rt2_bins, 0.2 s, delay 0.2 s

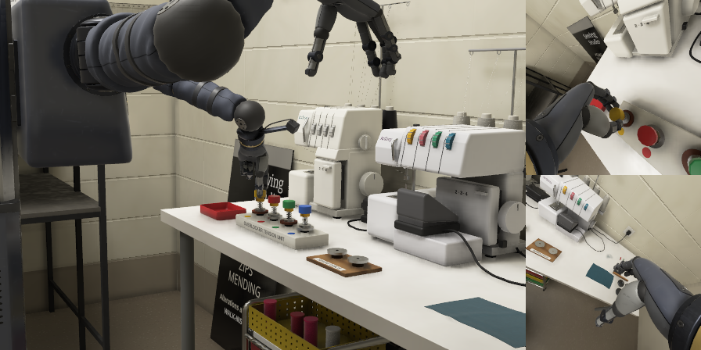R 380 -363 1138, 0 0 -100, 100 0 0, 96, tips 15 -12 123, 21 106 124, 4 106 125, -13 107 122, -28 104 102. L 554 318 834, 1 -1 -100, -49 -87 1, 22, tips 15 -28 125, 23 -65 125, 6 -65 125, -10 -43 56, -22 -41 51. Base. Camera -169 -1252 1134, 42 90 -15, 91 -42 1

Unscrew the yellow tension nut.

0 128 128 128 128 128 128 0 128 128 128 128 128 128 128 128 128 128 128 128 128 128 128 128 128 128 128 128 146 235 129 126 128 128 128 128 128 128 128 128 128 128 128 128 128 128 128 128
